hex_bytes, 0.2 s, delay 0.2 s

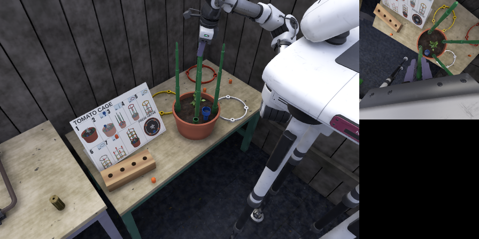R 82 555 874, -18 98 3, 9 -1 100, 13. Base. Camera 1153, 0 74 67, 100 0 0

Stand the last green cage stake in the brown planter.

7F67E4897800800800FFB800800800
